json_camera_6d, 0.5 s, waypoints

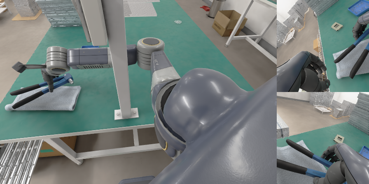R -399 -34 612, -33 70 64, -57 -69 45, 51, tips 16 14 124, 21 80 125, 4 79 125, -13 78 121, -28 85 110. L -551 5 476, 0 65 76, 32 72 -62, 24, tips 15 -27 124, 21 -66 125, 4 -66 125, -12 -67 122, -28 -69 110. Camera 505, 0 -65 -76
{"right": {"position": [-0.399, -0.034, 0.612], "rotation": [-0.753, 0.212, -0.624, -0.569, -0.687, 0.453], "gripper": 0.051, "thumb": [0.016, 0.014, 0.124], "index": [0.021, 0.080, 0.125], "middle": [0.004, 0.079, 0.125], "ring": [-0.013, 0.078, 0.121], "little": [-0.028, 0.085, 0.110]}, "left": {"position": [-0.551, 0.005, 0.476], "rotation": [0.946, -0.244, 0.215, 0.325, 0.717, -0.617], "gripper": 0.024, "thumb": [0.015, -0.027, 0.124], "index": [0.021, -0.066, 0.125], "middle": [0.004, -0.066, 0.125], "ring": [-0.012, -0.067, 0.122], "little": [-0.028, -0.069, 0.110]}}

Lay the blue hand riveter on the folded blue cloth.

{"right": {"position": [-0.402, -0.016, 0.608], "rotation": [-0.752, 0.211, -0.625, -0.570, -0.685, 0.454], "gripper": 0.037, "thumb": [0.016, 0.045, 0.116], "index": [0.021, 0.064, 0.123], "middle": [0.004, 0.070, 0.123], "ring": [-0.013, 0.075, 0.121], "little": [-0.028, 0.084, 0.110]}, "left": {"position": [-0.551, 0.004, 0.476], "rotation": [0.946, -0.244, 0.215, 0.325, 0.718, -0.616], "gripper": 0.024, "thumb": [0.015, -0.028, 0.124], "index": [0.021, -0.066, 0.125], "middle": [0.004, -0.066, 0.125], "ring": [-0.013, -0.066, 0.122], "little": [-0.028, -0.068, 0.109]}}
